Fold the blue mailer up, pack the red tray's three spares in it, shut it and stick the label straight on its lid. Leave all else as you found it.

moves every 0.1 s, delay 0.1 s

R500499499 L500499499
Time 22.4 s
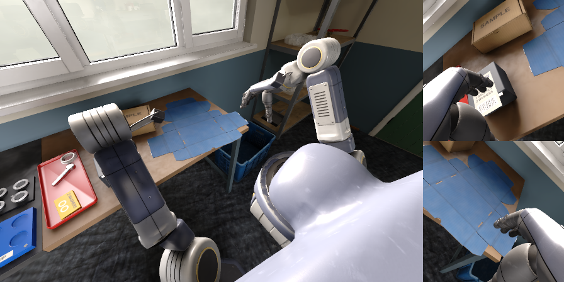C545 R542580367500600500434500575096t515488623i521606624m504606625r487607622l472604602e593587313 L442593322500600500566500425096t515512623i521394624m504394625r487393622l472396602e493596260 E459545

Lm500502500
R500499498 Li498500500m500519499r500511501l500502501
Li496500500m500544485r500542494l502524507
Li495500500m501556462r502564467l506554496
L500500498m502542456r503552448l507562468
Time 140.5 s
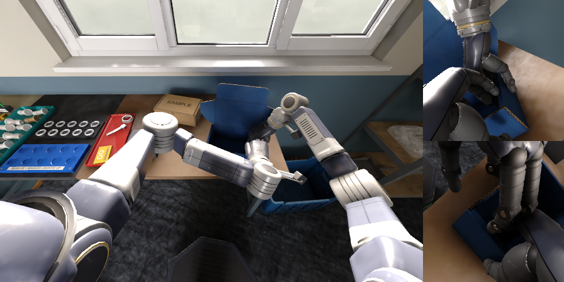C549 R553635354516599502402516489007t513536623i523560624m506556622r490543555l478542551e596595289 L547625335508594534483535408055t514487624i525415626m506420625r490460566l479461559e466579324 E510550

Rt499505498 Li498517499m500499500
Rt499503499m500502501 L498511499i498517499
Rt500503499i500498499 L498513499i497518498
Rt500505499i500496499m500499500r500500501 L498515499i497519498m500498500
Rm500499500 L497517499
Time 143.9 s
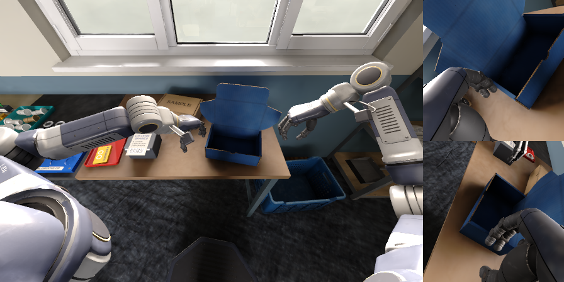C550 R578600340499600494406501533029t514525624i524569626m506569625r490540566l478539559e618585270 L478608341503600504436505423077t515499624i524407625m507407625r490460566l479461559e386568283 E510550

R542492494498533511500e510512468 L430503503500514501500e481513446
R542493494497533511500e508510470 L430503503500514502500e490514457
R542493494497533511500e506509471 L430503504499515502500e495512469
R542492493497533511500 L431504504499515501500e498509480
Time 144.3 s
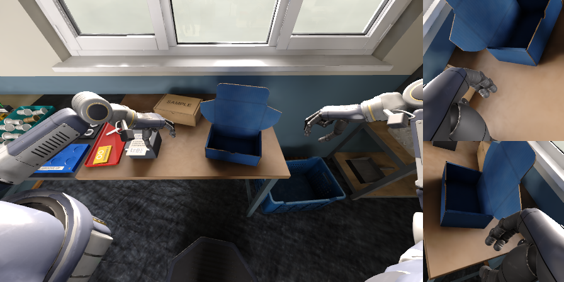C550 R595597339479598496434489575029t514525624i524569626m506569625r490540566l478539559e622591257 L448610342502600503422503438077t515499624i524407625m507407625r490460566l479461559e381574263 E510550

R542493493497532510500 L432504503499514501500e499505489
R542492493498532510500e499511480 L433503503500514502500e500501498
R541492492498533511500 L436506503500514502500e500497504
R541493492497533511500 L440509503499513502500
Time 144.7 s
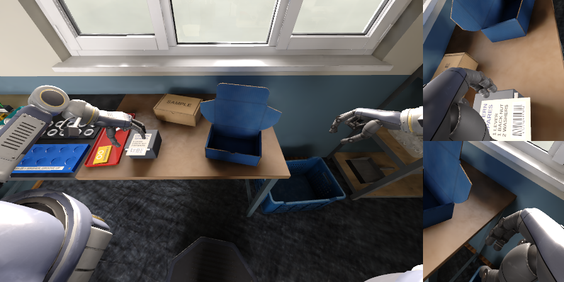C550 R616593336462592508486486598029t514525624i524569626m506569625r490540566l478539559e623595247 L415612344502600501410502457077t515499624i524407625m507407625r490460566l479461559e381575260 E510550

R539493493497531510500 L446512503499511502500
R536494493498529510500 L451515503500510501500
R525495495499521507500 L455517502500509501500e503496519
R514497497499512503500 L459518502500509502500e504494520
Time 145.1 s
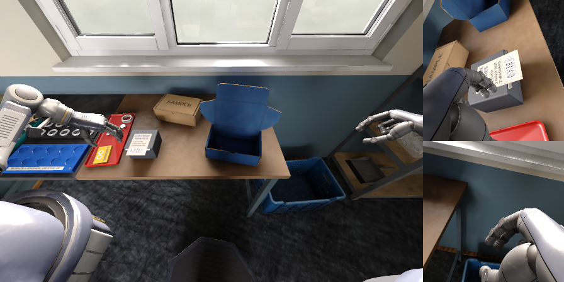C550 R630590335455587523529490595029t514525624i524569626m506569625r490540566l478539559e623596241 L393618345502600501404502472077t515499624i524407625m507407625r490460566l479461559e382575267 E510550

R505498498499505501500 L468515501500507502500e504496519
L478511501500504501500e504498514
R500500499 L488505500500502501500
hold
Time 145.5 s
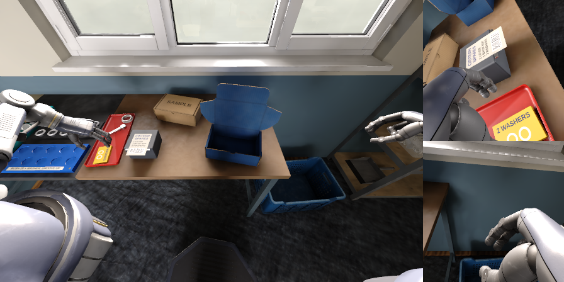C550 R632590334455586524533491594029t514525624i524569626m506569625r490540566l478539559e623596240 L383623345501600501402501478077t515499624i524407625m507407625r490460566l479461559e383574273 E510550

hold
hold
hold
hold
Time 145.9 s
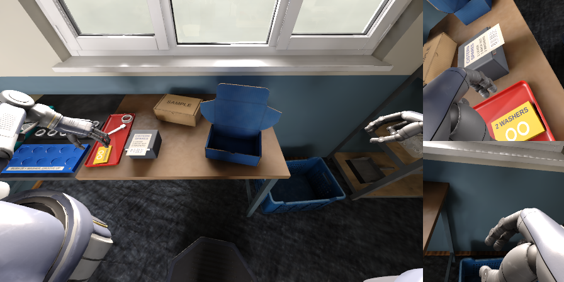C550 R632590334455586524533491594029t514525624i524569626m506569625r490540566l478539559e623596240 L382623345500600500402500479077t515499624i524407625m507407625r490460566l479461559e383574273 E510550

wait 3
L501504499500501500500
L501510500500502500500
L500518502500503500500
L500523503499503500500
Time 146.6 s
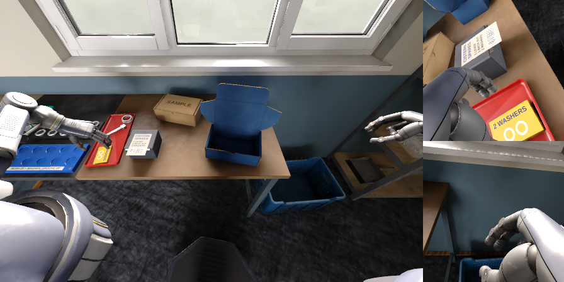C550 R632590334455586524533491594029t514525624i524569626m506569625r490540566l478539559e623596241 L382627346500600500402500481077t515499624i524407625m507407625r490460566l479461559e384575275 E510550

L500523502500503500500
L500520501500502500500
L500515500
L501512499
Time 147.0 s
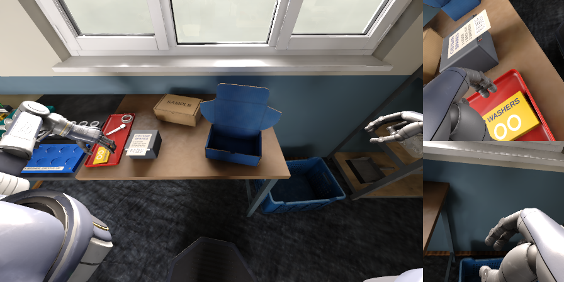C550 R632590334456586524533491594029t514525624i524569626m506569625r490540566l478539559e623596240 L382636347500600499401500484077t515499624i524407625m507407625r490460566l479461559e386579278 E510550

L500509499
L500505499
hold
L500500499
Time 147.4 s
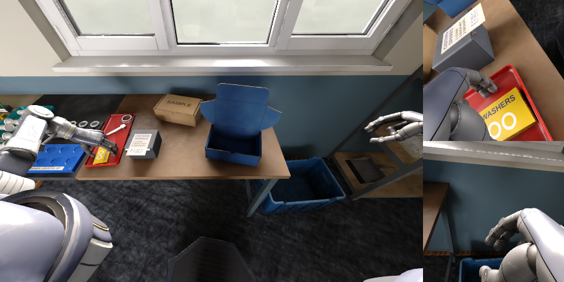C550 R632590334455586524533491594029t514525624i524569626m506569625r490540566l478539559e623596240 L382639347500600499401500484077t515499624i524407625m507407625r490460566l479461559e387580279 E510550

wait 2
Lt500495500i500504500m500504500
Lt500494500i500505500m500505500
Lt500494500i500505500m500505500
Lt500495500i500505500m500505500
Lt500495500i500505500m500505500
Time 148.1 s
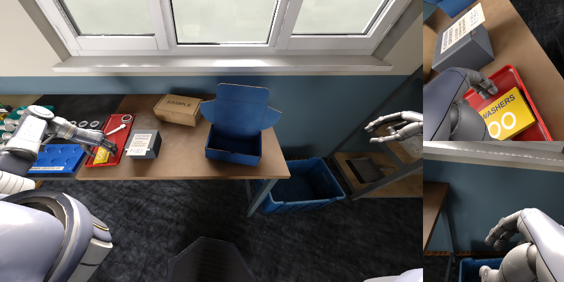C550 R632590334455586524533491594029t514525624i524569626m506569625r490540566l478539559e623596240 L382639347500600499401500484066t515493624i524412625m506412625r490460566l479461559e387580279 E510550

Lt500495500i500505500m500505500
Lt500495500i500505500m500505500
Lt500496500i500505500m500505500
Lt500496500i500505500m500505500
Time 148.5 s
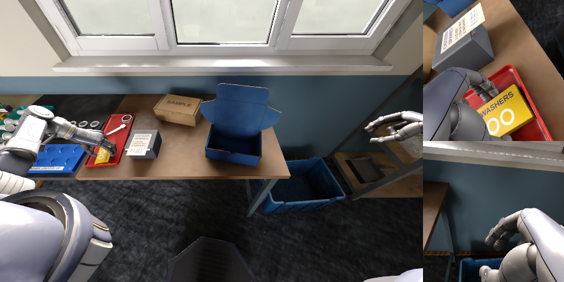C550 R632590334455586524533491594029t514525624i524569626m506569625r490540566l478539559e623596240 L382639347500600499401500484054t515488624i524419625m506419625r490460566l479461559e387580279 E510550

Lt500501500i500499500m500502500
Lt500494500i500502500r500500499
Lt501488499i499504500m500504499r500500497l500500498
Lt501484498i499507499m500506498l501500497
Li499507499r500500497
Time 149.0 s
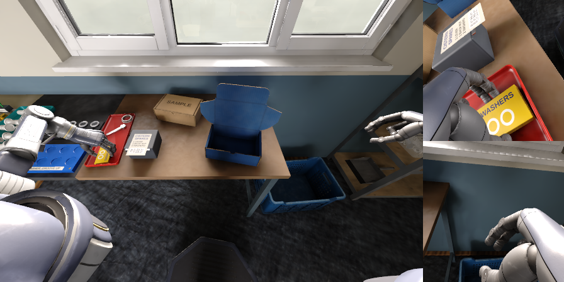C550 R632590334455586524533491594029t514525624i524569626m506569625r490540566l478539559e623596240 L382639347500600499401500484052t515487624i524420626m506420625r490460564l479461558e387580279 E510550

Lt500485498i500509499m500508498r500500497l501499497
Lr500500497
Lr500500497l500500498
Lr500500497l500500498
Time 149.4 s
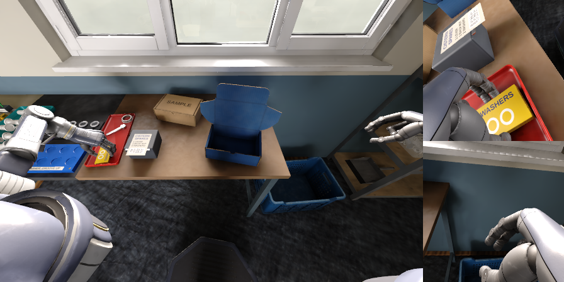C550 R632590334455586524533491594029t514525624i524569626m506569625r490540566l478539559e623596240 L382639347500600499401500484050t515486624i524420625m507421625r490460560l479460554e387580279 E510550

hold
Lt502486498i499508499m499508499r500499497l500499498
hold
hold
L500495499t501485498r499499499l500499499e498494501
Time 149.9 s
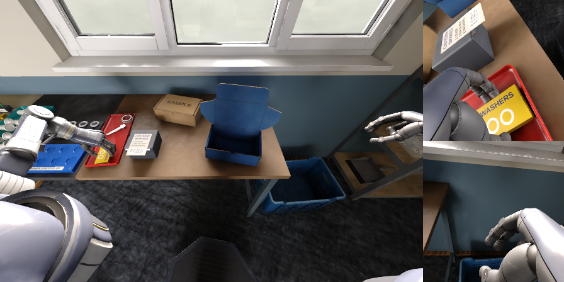C550 R632590334455586524533491594029t514525624i524569626m506569625r490540566l478539559e623596240 L382639347500600499401500484050t515486624i524421625m506421625r491459557l479459552e387580279 E510550

L500490499
L500480499
L501471499r500499499
L504464498
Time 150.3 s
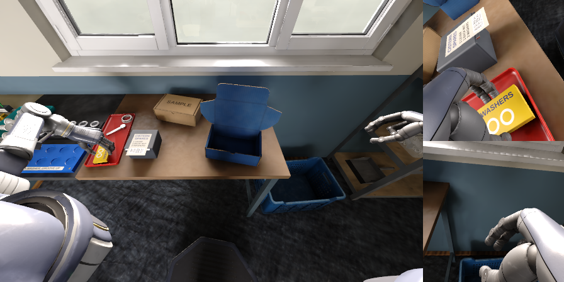C550 R632590334455586524533491594029t514525624i524569626m506569625r490540566l478539559e623596240 L382633347500600500401500484050t516486624i524421625m506421625r490458557l478459551e385576277 E510550

L510462497500501500500
L523465495500502500500e494489489
L536472492500503500500e494493485
L546479489500503500500e495499485
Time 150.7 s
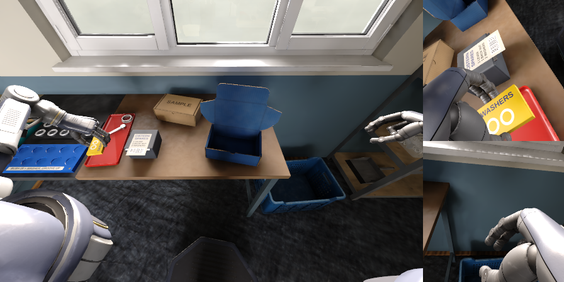C550 R632590334456586524533491594029t514525624i524569626m506569625r490540566l478539559e623596240 L389618345500600500401500486050t516486624i524421625m506421625r490458556l478458551e383572272 E510550

L552484489500503499500e497503488
L556490488500504499500e499506493
L559495487500504500500e500506496
L561498487500504500500e501506499
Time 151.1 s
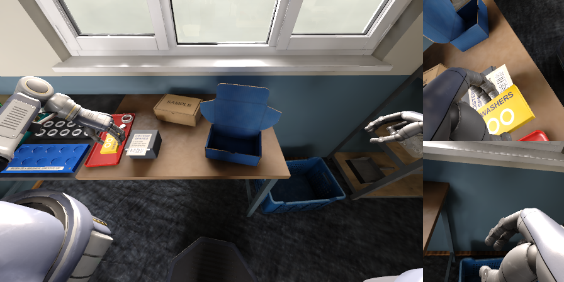C550 R632590334455586524533491594029t514525624i524569626m506569625r490540566l478539559e623596241 L412612341499600500400499492050t516486624i524421625m506421625r490458556l478458551e382574268 E510550

L562500487500504499500e503508505
L563501487500504499500e504507510
L562501487500505499500e506504517
L561500487500505499500e507503520
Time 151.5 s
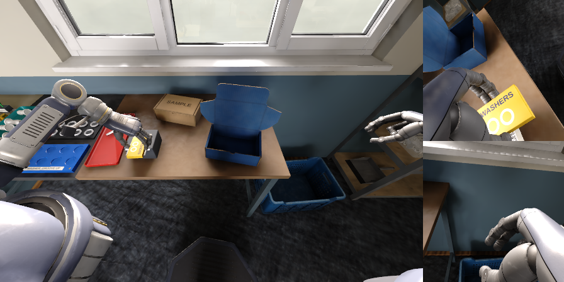C550 R632590334455586524533491594029t514525624i524569626m506569625r490540566l478539559e623596241 L440612336499600500400499498050t516486624i524421625m506421625r490458556l478458551e383576272 E510550

L561500489500504499500t499485498r500499500e510502526
L560501493500504499500e514500533
L557501498500504499500e518498538
L554501504500504500500
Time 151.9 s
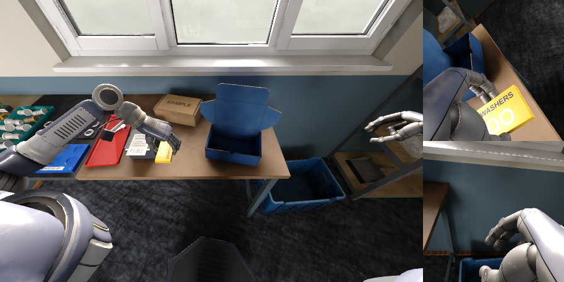C550 R632590334455586524533491594029t514525624i524569626m506569625r490540566l478539559e623596241 L466613333500600499400500505050t514486624i524421625m506421625r490457556l478458551e389575286 E510550

L552501509501504500500
L550502515501504499500e532497541
L548502519501503499500e537496540
L546502524500503499500t502485498e541496538
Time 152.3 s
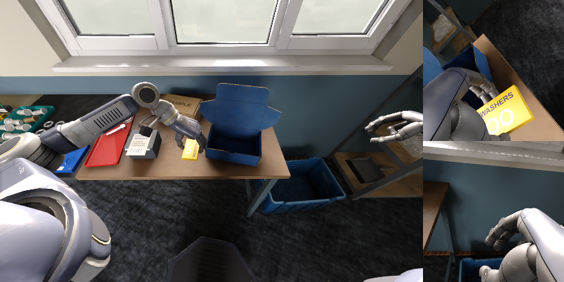C550 R632590334455586524533491594029t514525624i524569626m506569625r490540566l478539559e623596240 L491614340499600499401499511050t514486624i524421625m506421625r490457556l478458551e402574304 E510550

L544502529500504499500e544496535
L542503531501504499500
L540505529501503500500
L533510524501502500500
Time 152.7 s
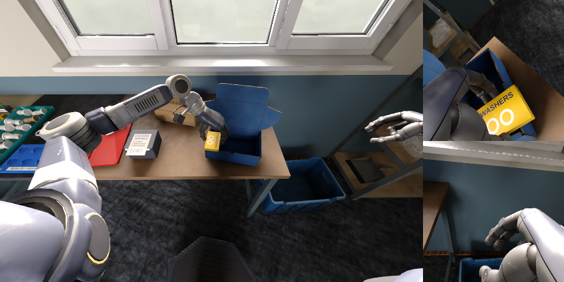C550 R632590334455586524533491594029t514525624i524569626m506569625r490540566l478539559e622596240 L508615351500600499401500516050t515486624i524421625m506421625r490457556l478458551e422573318 E510550

L524516518501502499500
L513524510
L505530504e509512500
L500532501
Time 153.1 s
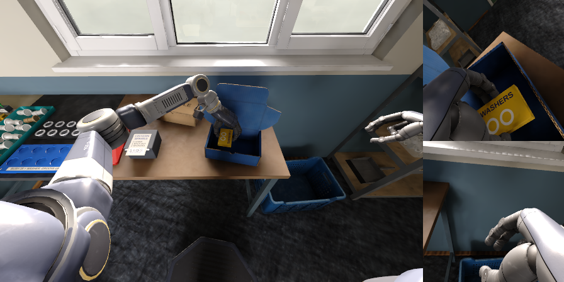C550 R632590334455586524533491594029t514525624i524569626m506569625r490540566l478539559e622596240 L517624358500600499402500518050t515486624i524421625m506421625r490457556l478458551e431577321 E510550

L498531500
L498526499
R499499499 L499519499
L499512499
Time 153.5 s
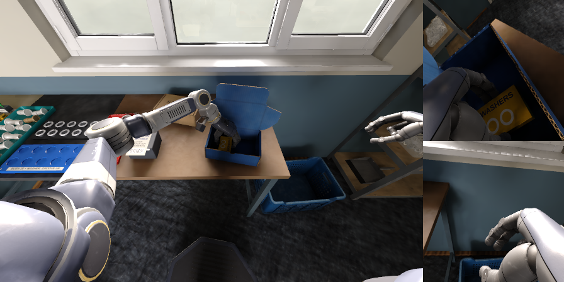C550 R632590334455586524533491594029t514525624i524569626m506569625r490540566l478539559e622596240 L518637358500600499402500518050t515486624i524421625m506421625r490457556l478458551e432583319 E510550

L499507499
hold
hold
hold
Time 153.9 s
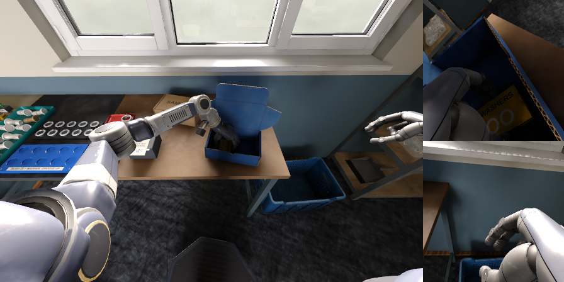C550 R632590334455586524533491594029t514525624i524569626m506569625r490540566l478539559e622596240 L518639358500600500402500518050t515486624i524421625m506421625r490457556l478458551e432584319 E510550

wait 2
L498499499
R498498499
L498499499
hold
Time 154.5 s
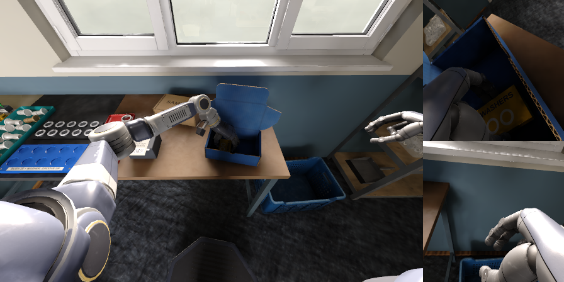C550 R631590334455586524533491594029t514525624i524569626m506569625r490540566l478539559e622596240 L517639358500600500402500518050t515486624i524421625m506421625r490457556l478458551e432584319 E510550

hold
Lt501489499i499506500m500506499
Lt500496500i500502500m500502500
Lt500501500i500499500m500499500
Lt500502500i500498500m500498500
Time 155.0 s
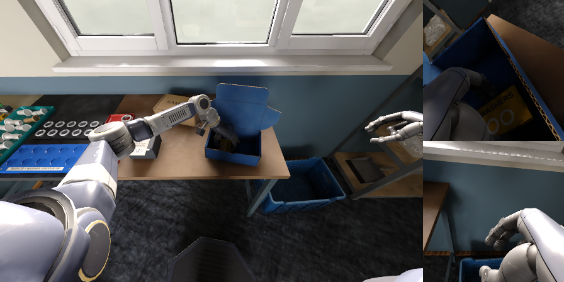C550 R631590334455586524533491594029t514525624i524569626m506569625r490540566l478539559e622596240 L517639358500600500402500518052t515488624i524420625m506420626r490457556l478458551e432584319 E510550

Lt500503500i500497500m500497500
Lt500504500i500496500m500496500
Lt500504500i500495500m500495500r500502503l500501501
Lr500503504l500502505
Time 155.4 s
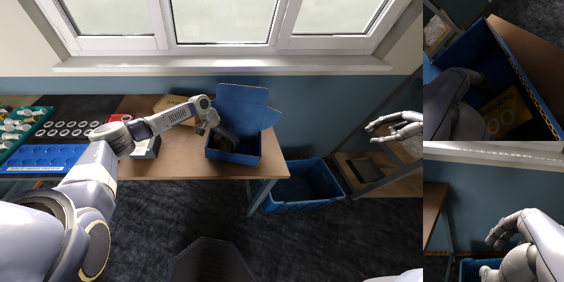C550 R631590334455586524533491594029t514525624i524569626m506569625r490540566l478539559e622596240 L517639358500600500402500518061t515491624i524416625m506416626r490457557l478459551e432584319 E510550

Li500498500r500502506l500501504
Ll500501503
Lr500500503l500500502
L499498499r500500502
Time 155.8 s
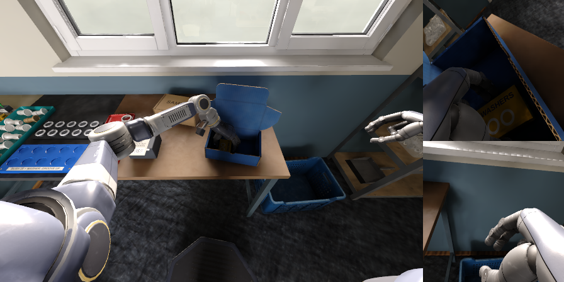C550 R631590334455586524533491594029t514525624i524569626m506569625r490540566l478539559e622596240 L517639358500600500402500518064t515493624i524414625m506414626r490460562l478460556e432584319 E510550

L499496499r500500502l501500502
L499489499r500500502
L499481499r500500502l501500502e499488504
R499499499 L499470499r500500502e499482506
